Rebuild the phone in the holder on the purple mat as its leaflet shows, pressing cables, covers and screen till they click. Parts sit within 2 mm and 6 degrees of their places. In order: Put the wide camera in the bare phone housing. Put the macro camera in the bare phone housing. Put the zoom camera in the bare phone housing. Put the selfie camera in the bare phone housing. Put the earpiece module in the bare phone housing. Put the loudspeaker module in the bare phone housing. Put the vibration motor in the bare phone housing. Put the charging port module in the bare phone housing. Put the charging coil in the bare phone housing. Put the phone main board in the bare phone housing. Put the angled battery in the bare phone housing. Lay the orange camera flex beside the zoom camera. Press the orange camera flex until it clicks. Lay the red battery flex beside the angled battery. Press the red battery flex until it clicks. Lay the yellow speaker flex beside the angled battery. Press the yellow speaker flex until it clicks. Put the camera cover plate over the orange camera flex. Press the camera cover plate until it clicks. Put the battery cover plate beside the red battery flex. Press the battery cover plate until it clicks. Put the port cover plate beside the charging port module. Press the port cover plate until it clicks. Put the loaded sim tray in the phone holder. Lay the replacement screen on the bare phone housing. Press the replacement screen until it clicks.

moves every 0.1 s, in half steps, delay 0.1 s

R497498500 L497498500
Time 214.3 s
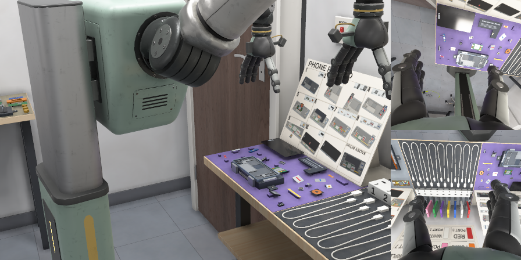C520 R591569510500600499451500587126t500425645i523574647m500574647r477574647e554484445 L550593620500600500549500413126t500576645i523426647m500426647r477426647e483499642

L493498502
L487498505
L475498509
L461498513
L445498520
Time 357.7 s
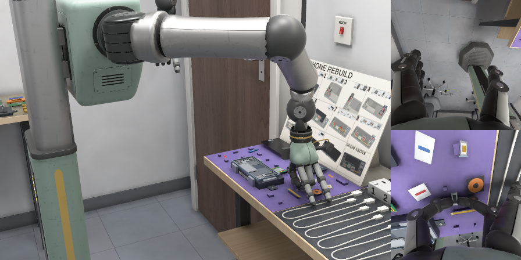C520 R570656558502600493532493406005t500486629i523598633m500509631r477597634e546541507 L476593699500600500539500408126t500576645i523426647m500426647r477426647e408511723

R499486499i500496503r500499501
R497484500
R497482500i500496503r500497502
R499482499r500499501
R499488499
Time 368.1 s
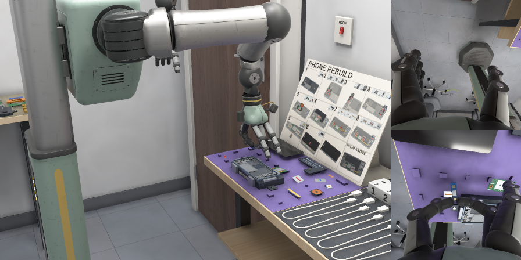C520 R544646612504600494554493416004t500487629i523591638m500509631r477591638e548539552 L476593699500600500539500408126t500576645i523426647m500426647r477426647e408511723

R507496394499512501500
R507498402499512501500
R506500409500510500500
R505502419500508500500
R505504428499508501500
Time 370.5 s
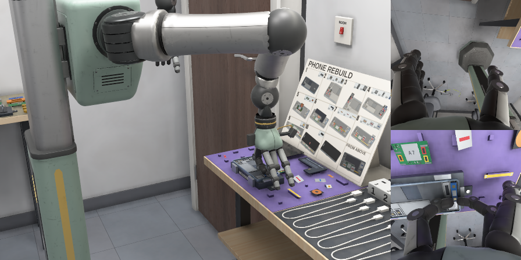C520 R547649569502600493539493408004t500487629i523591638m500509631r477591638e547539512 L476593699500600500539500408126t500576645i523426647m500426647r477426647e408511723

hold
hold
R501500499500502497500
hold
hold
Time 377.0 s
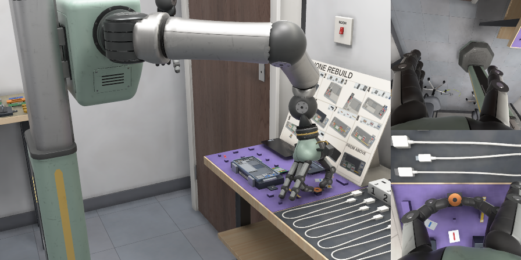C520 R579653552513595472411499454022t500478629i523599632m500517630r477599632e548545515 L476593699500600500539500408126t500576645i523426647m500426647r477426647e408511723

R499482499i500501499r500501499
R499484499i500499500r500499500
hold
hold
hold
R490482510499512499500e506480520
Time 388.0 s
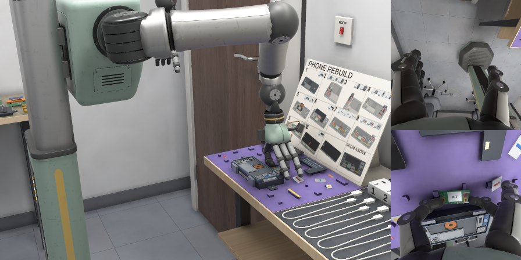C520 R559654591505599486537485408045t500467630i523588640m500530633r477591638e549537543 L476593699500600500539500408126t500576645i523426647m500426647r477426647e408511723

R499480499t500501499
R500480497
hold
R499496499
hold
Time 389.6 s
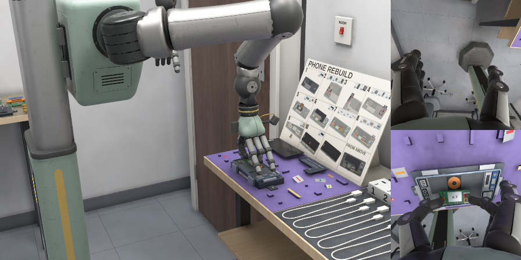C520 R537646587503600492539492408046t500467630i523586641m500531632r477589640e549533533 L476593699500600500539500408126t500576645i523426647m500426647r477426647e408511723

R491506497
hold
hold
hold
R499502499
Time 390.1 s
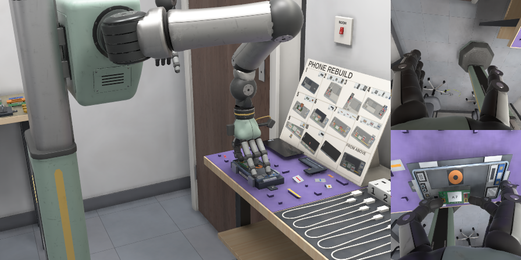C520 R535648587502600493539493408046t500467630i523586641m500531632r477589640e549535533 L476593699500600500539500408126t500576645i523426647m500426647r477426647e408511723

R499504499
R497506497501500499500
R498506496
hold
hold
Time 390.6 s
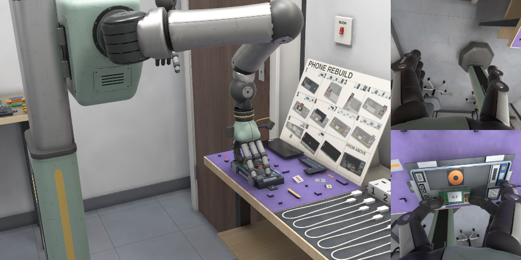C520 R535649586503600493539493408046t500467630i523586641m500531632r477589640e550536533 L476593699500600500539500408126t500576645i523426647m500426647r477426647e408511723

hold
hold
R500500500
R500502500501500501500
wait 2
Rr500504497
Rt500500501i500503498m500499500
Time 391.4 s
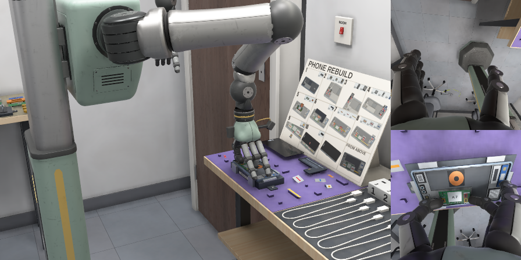C520 R535649587502600494539493408046t500467630i523587641m500531632r477589640e550536533 L475593699500600500539500408126t500576645i523426647m500426647r477426647e408511723

Rt500498503i500508495m500503503r500510493
Rt500495505i500513491m500506504r500509493
Rt500495504i500512492r500514489
Rt500494504i500509493
Rt500494503
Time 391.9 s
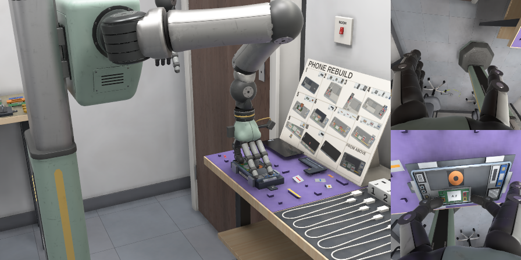C520 R535649587502600494539494408051t500467632i523600631m500536636r477597634e549536532 L475593699500600500539500408126t500576645i523426647m500426647r477426647e408511723

Rt500493502r500504496
R499504499r500502498
Rt500493501r500502498
Rt500493501r500503497
R499500499
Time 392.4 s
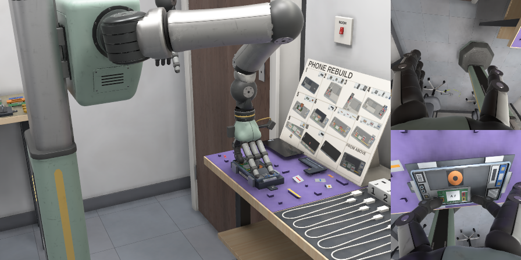C520 R535649586502600494539494408053t500465631i523603629m500536636r477601631e549536532 L476593699500600500539500408126t500576645i523426647m500426647r477426647e408511723

R499494499t500494501
R497484500
R497478500
R497484500t500498500
hold
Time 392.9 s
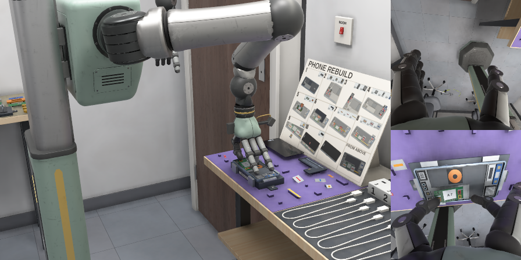C520 R535646586502600494539494408059t500460632i523603629m500536636r477601631e549534531 L476593699500600500539500408126t500576645i523426647m500426647r477426647e408511723

Rt500501500
hold
Rt500501500
R501502496t500502501
R501506493t500502501
R503508491t500502501
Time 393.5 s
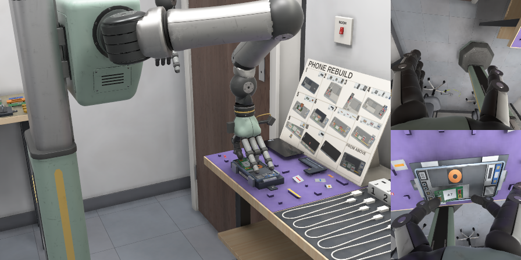C520 R535646586502600494539493408057t500462632i523603629m500536636r477601631e549534531 L476593699500600500539500408126t500576645i523426647m500426647r477426647e408511723

R503508491
R503508491t500501501
R501508493
R500506494t500500501
R500506497
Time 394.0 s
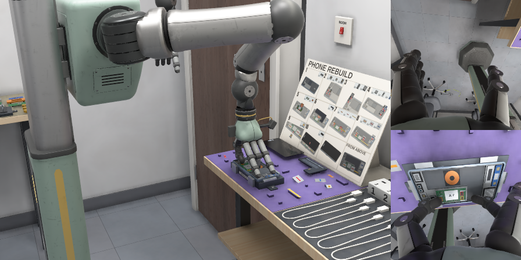C520 R536648585502600494539494408055t500464633i523603629m500536636r477601631e549535530 L476593699500600500539500408126t500576645i523426647m500426647r477426647e408511723

hold
hold
hold
R500498497t500497504m500503504
R500496497t500498504e500492503
R500496497
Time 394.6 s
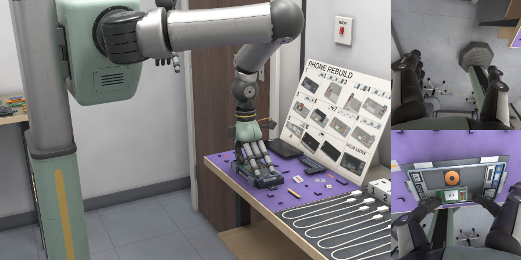C520 R536648585502600494539494408057t500464634i523603629m500538639r477601631e549535530 L476593699500600500539500408126t500576645i523426647m500426647r477426647e408511723

R499496499t500499501
hold
R499496501t500500499
R499490501
R499484499
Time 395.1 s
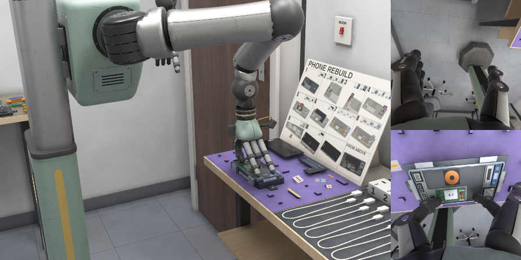C520 R535647585502600494539494408058t500464635i523603629m500539640r477601631e549534530 L476593699500600500539500408126t500576645i523426647m500426647r477426647e408511723

R499486499
R499494499t500499500
hold
hold
R499504499t500498500m500496495r500502498
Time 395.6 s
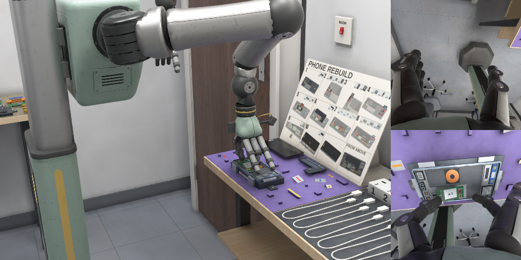C520 R535645585502600494539494408058t500464635i523603629m500539640r477601631e549533530 L476593699500600500539500408126t500576645i523426647m500426647r477426647e408511723

R497508500t500500501m500495499
R497512500t500510498i500497502m500480496r500499500
R499512499t500521494i500495505m500467490r500497502
R499510499t500525490i500494505m500463483r500495504
R499508499t500495499i500503498m500508496r500503497
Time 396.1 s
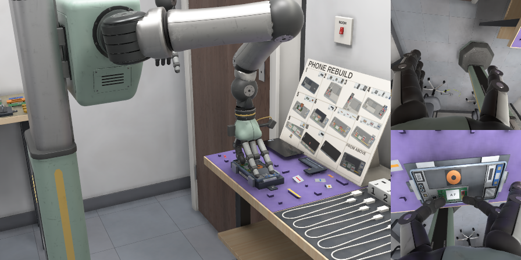C520 R535648585502600494539493408019t500476632i523599632m500513632r477595636e549534531 L476593699500600500539500408126t500576645i523426647m500426647r477426647e408511723

R499506499t500487499m500524501r500506495
R499504499t500482503m500528506
hold
hold
Rt500495502m500503501r500504497
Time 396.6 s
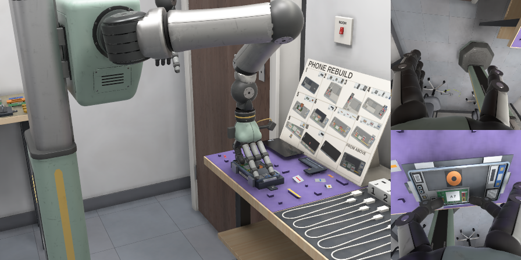C520 R535649585502600494539494408047t500467630i523602630m500532633r477597634e549535531 L476593699500600500539500408126t500576645i523426647m500426647r477426647e408511723

Rt500496502
Rt500496502r500504496
R497500500r500504497
R497502503t500497502
R496502504t500497502
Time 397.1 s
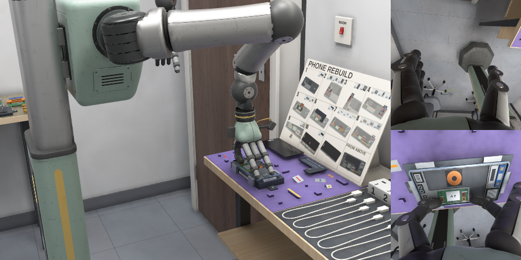C520 R535649586502600494539494408052t500464631i523602629m500534633r477601630e549535531 L476593699500600500539500408126t500576645i523426647m500426647r477426647e408511723

R496500504
R496502504
R496502504
hold
hold
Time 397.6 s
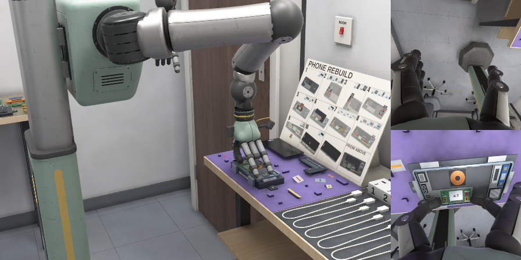C520 R534649587502600494539494408052t500465631i523602629m500534633r477602629e549536533 L476593699500600500539500408126t500576645i523426647m500426647r477426647e408511723

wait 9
Rt500497501
hold
hold
hold
hold
hold
hold
hold
Rt500498501
hold
Rt500499501
hold
hold
R499498499
R499492499
R498482496t500500501
R498472496t500501500
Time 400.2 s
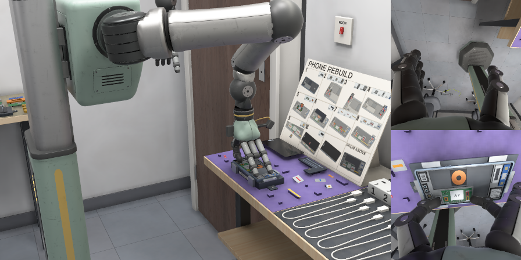C520 R534648588502600494539494408053t500463632i523602629m500534633r477602629e549535533 L476593699500600500539500408126t500576645i523426647m500426647r477426647e408511723

R499460499
R499452499t500501499
R500464497
hold
hold
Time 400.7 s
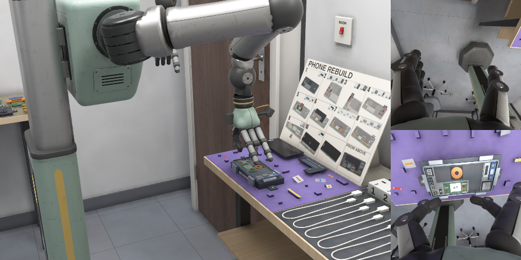C520 R534639587502600494539494408052t500464632i523602629m500534633r477602629e549529531 L475593699500600500539500408126t500576645i523426647m500426647r477426647e408511723

hold
R499498499
Rt500497504i500498502m500504503r500498502
Rt500486511i500490508m500515510r500490508
Rt500473514i500480513m500528513r500479514
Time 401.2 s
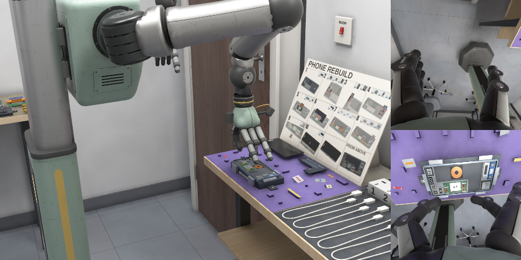C520 R534639587502600494539494408057t500462634i523601630m500537635r477602630e549529531 L476593699500600500539500408126t500576645i523426647m500426647r477426647e408511723

Rt500470510i500478513m500531509r500477514
Rt500477504i500481509m500519504r500481509
Rt500484499m500509501
Rm500505500
Rr500499501
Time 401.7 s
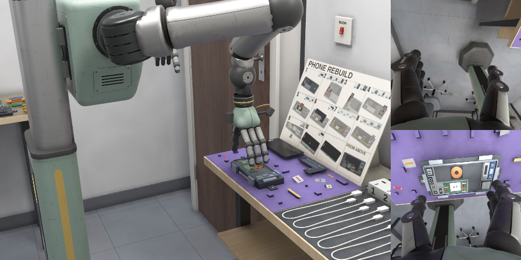C520 R534639587502600494539494408126t500427645i523575646m500571647r477574646e549529531 L476593699500600500539500408126t500576645i523426647m500426647r477426647e408511723

R501500499t500501500i500497501m500500499r500497501
R516498501t500505500i500494501m500496500r500494501
R535496503i500494501m500496500
R560496507503500500500t500504500i500495500m500496500r500496500e498492496
R580500509t500504500i500496500m500496500r500497500
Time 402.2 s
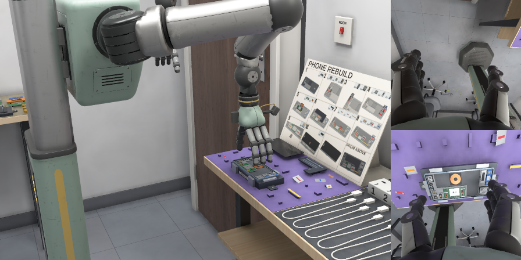C520 R540638588502600494539494408122t500430645i523568647m500569647r477568647e549529531 L475593699500600500539500408126t500576645i523426647m500426647r477426647e408511723

R592502510501502501500t500501501i500501500m500499500r500501500
R594504511503502503500t500514503i500494501m500494501r500494501
R595506513t500500499i500499500m500499500r500499500
R589508510503500500500t500504500i500498500m500498500r500498500
R582510509t500516501i500492501m500491501r500492501
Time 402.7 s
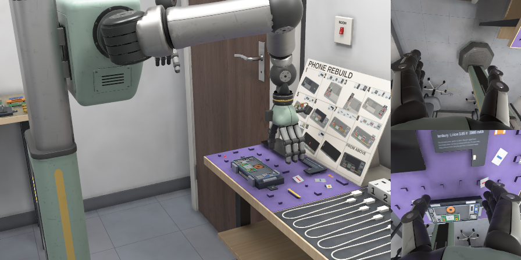C520 R565640592500600496539496408110t500436646i523564647m500564647r477564648e549530532 L476593699500600500539500408126t500576645i523426647m500426647r477426647e408511723

R571512509501500499500t500497499i500501499m500501499r500501499
R558514508503500497500t500494498
R550518506504500498500
R535522503
R521522501
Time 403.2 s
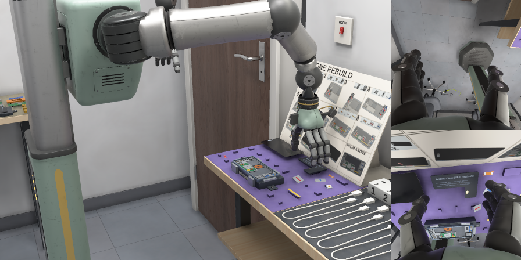C520 R583644595500600498539498408112t500435645i523564647m500564647r477565647e549534540 L476593699500600500539500408126t500576645i523426647m500426647r477426647e408511723

R508514500
R501504499
hold
hold
R500510497
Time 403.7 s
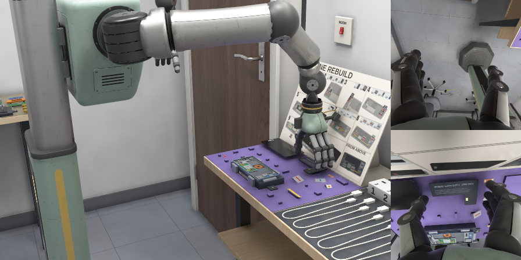C520 R585647595500600498539498408113t500434645i523564646m500565646r477565647e549537542 L475593699500600500539500408126t500576645i523426647m500426647r477426647e408511723

R499520499
R497522497
R497516497
R499508499
hold
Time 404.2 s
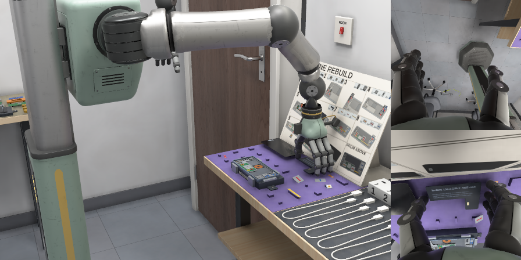C520 R584652595500600498539498408113t500434645i523564646m500565646r477565647e549540543 L476593699500600500539500408126t500576645i523426647m500426647r477426647e408511723

hold
Rt500504500i500498500m500498500r500498500
Rt500507500i500495500m500494500r500495500
Rt500506500i500495500r500492500
Rt500503500i500495500m500495500r500495500
Rt500497500i500494500m500499500r500500499
Rt500498500i500499500m500499500r500499500
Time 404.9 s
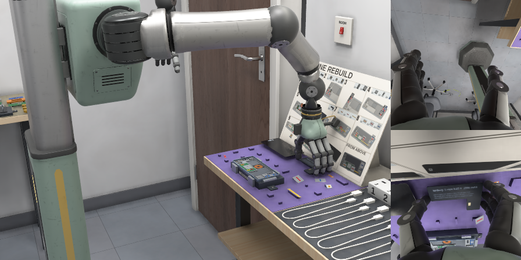C520 R584652595501600499538498408104t500438645i523560646m500560646r477560647e549540543 L476593699500600500539500408126t500576645i523426647m500426647r477426647e408511723

Rt500503501i500499500m500498500r500498500
Rt500505501i500498501m500497501r500497501
Rt500506501i500496501m500496501r500496501
R500496497
R500490497m500496500
R499486499
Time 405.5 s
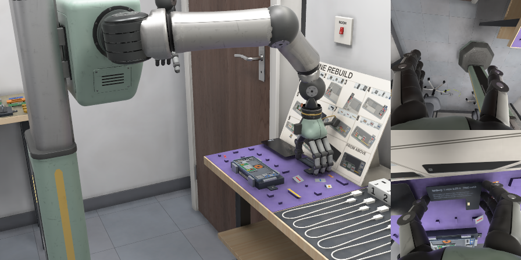C520 R585652595501600498539498408103t500437645i523557647m500558647r477558647e549540543 L476593699500600500539500408126t500576645i523426647m500426647r477426647e408511723

R499482499m500497500
R499480499
R499482499
R497488497
hold
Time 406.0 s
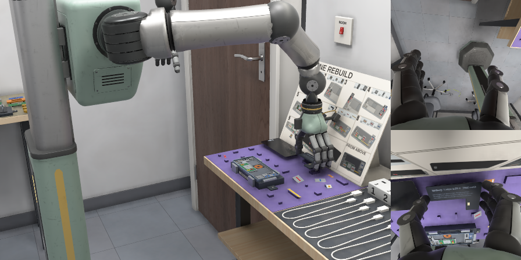C520 R585647595500600498539498408102t500437645i523557647m500557646r477558647e549537542 L476593699500600500539500408126t500576645i523426647m500426647r477426647e408511723

hold
hold
R479488494
R454478490
R430476484e500474462
R409484480e499478460
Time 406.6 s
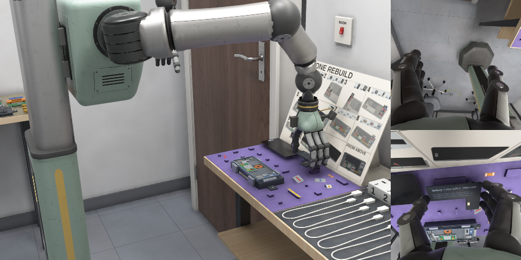C520 R580645594500600498538498408102t500437645i523557647m500557646r477558647e549535538 L476593699500600500539500408126t500576645i523426647m500426647r477426647e408511723

R403490480
R402496482
R415496483
R423500483
R437502485500502500500
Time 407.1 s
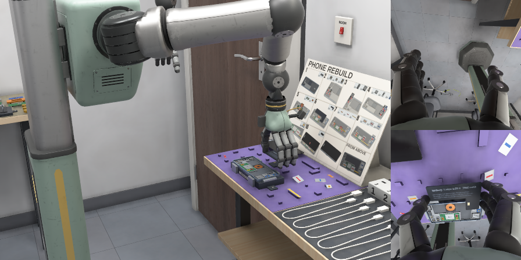C520 R555643589501600499539498408102t500437645i523557647m500557646r477558647e549531528 L476593699500600500539500408126t500576645i523426647m500426647r477426647e408511723

R449504487
R463506493
R474506495
R487504496
R494500497
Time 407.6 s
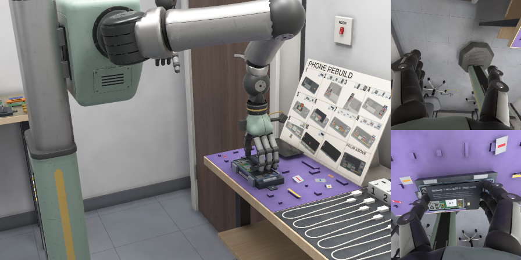C520 R543644587501600498538498407102t500437645i523557647m500557646r477558647e549533526 L476593699500600500539500408126t500576645i523426647m500426647r477426647e408511723

hold
hold
R499502499
R499504499
R499506499499498501500
R499506499
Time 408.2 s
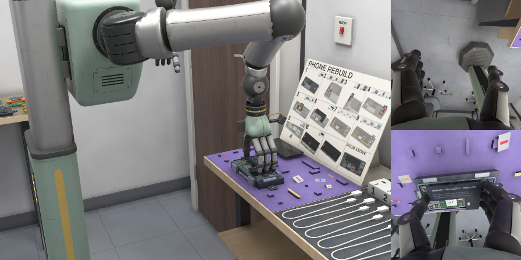C520 R542645587501600498538498407102t500437645i523557647m500557646r477558647e549533526 L476593699500600500539500408126t500576645i523426647m500426647r477426647e408511723

hold
hold
hold
R500498497501502499500
hold
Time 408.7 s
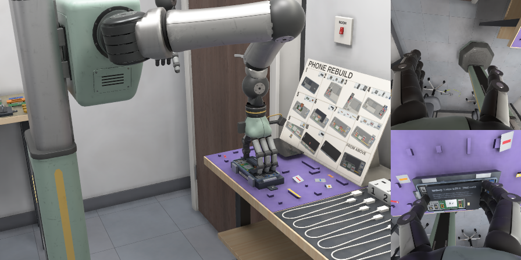C520 R542646587500600498538498408103t500437645i523557647m500557646r477558647e549534527 L476593699500600500539500408126t500576645i523426647m500426647r477426647e408511723

hold
hold
R499498499501502501500
hold
hold
Rt500503500i500499500m500498500r500499500
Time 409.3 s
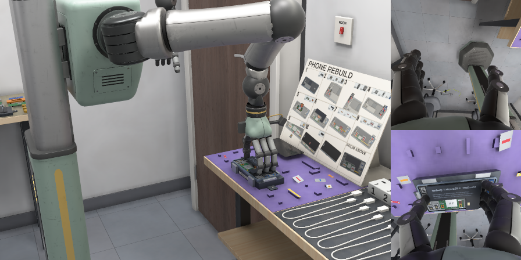C520 R542646587500600499537499407103t500437645i523557647m500557646r477558647e549534526 L476593699500600500539500408126t500576645i523426647m500426647r477426647e408511723

Rt500499500i500500501m500500501r500500501
Ri500501500m500501500r500501500
R499498499t500499500i500501500m500501500r500501500
R499494499t500498500i500504500m500505500r500503500
R499488499i500505500r500504500
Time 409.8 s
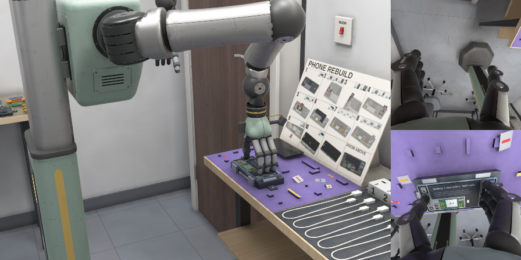C520 R542646587500600499537499407105t500436645i523558647m500558647r477559647e549534526 L476593699500600500539500408126t500576645i523426647m500426647r477426647e408511723

R499480499t500499500
R497472497
R499460499
R500452497e494464497
R500468497t500501500e496476502
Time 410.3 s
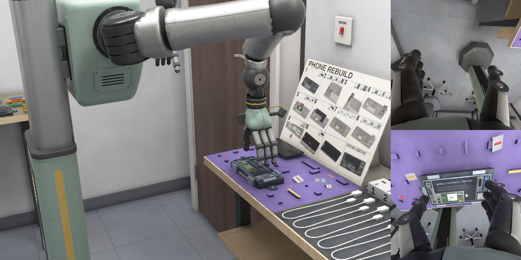C520 R542638587500600499537499407110t500435645i523563647m500563647r477562647e548530524 L476593699500600500539500408126t500576645i523426647m500426647r477426647e408511723

R499488499
hold
hold
Rr500501499
Rt500498501i500507498m500502500r500507498
Rt500494501i500518495m500506500r500516496
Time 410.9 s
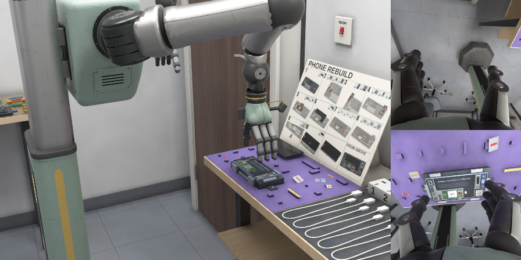C520 R542635587500600499537499407109t500436645i523563647m500563647r477562647e548527524 L476593699500600500539500408126t500576645i523426647m500426647r477426647e408511723

Rt500491501i500530489m500509500r500530489
Rt500491500i500530486m500508500r500529487
Rm500505500r500520489
Ri500510492
Ri500505496r500506495
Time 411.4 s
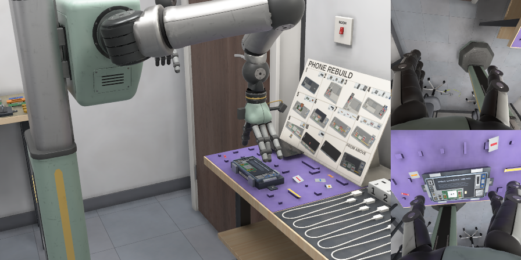C520 R542635587500600499537499407126t500425645i523598633m500573647r477596634e548527524 L476593699500600500539500408126t500576645i523426647m500426647r477426647e408511723

hold
R500496497t500502500m500498500
R503482497t500506500m500495500
R511468497501502499500t500509500m500492500
R531464493501506496500t500510499m500491499
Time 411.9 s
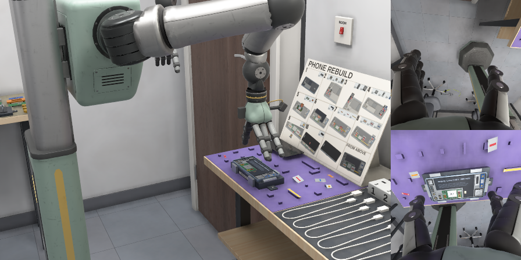C520 R543634587500600499537499407126t500427646i523603629m500571647r477602629e548526523 L476593699500600500539500408126t500576645i523426647m500426647r477426647e408511723

R555470488500512494500t500510499m500490499
R575480488501516493500t500508500m500490500
R582492486501516493500t500507500m500490500
R586498485501516493500t500506500m500489500
R584504486500516492500t500506499m500489500
